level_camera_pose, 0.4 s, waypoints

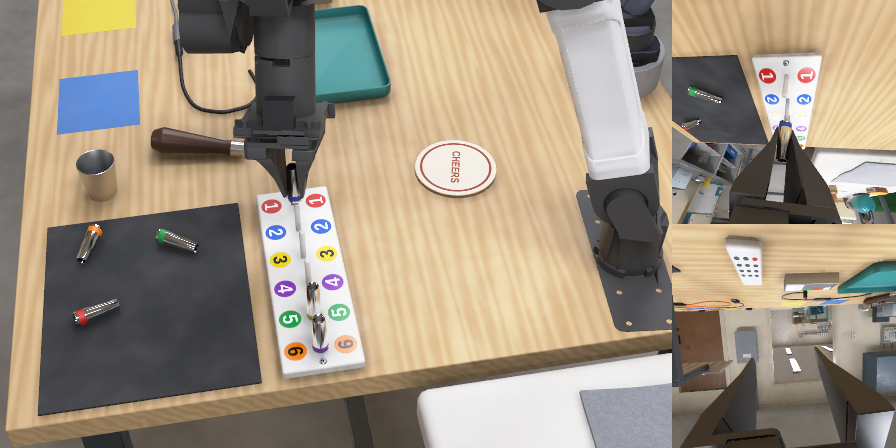R 56 654 1334, -92 32 -22, 28 14 -95, 75. L -62 720 751, -2 91 -42, 100 -2 -9, 15. Camera 794, -2 72 69, 100 3 0
R514664583408532478528514405075 L484680438498591458600498491015

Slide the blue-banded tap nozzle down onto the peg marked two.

L485681438497591458600500491005
